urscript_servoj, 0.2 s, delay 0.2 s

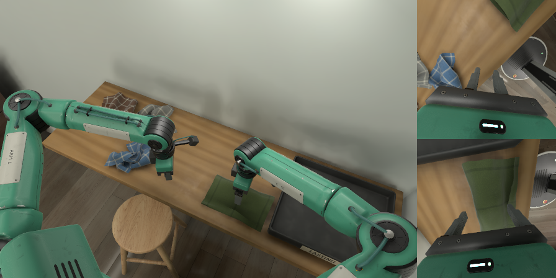R joints 109 28 -115 101 -76 72 -25, 576 -104 65, 1 -1 -100, -100 -4 0, 95. L joints 101 40 -96 116 98 -87 16, 500 134 109, 1 -1 -100, -86 -50 0, 30. Torso joints 575. Base. Camera 133 -191 927, 53 26 -80, 44 -90 0
servoj([1.9089, 0.4827, -2.0122, 1.7603, -1.3284, 1.2539, -0.4417]) # right
rq_move(34) # right
servoj([1.7611, 0.6918, -1.6735, 2.0298, 1.7032, -1.5135, 0.2828]) # left
rq_move(184) # left
set_torso([0.575])
set_base([0.000, 0.000, 0.0000])

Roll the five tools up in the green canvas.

servoj([1.8784, 0.4832, -2.0301, 1.7628, -1.3600, 1.2255, -0.4080]) # right
rq_move(27) # right
set_base([0.000, 0.000, -0.0001])
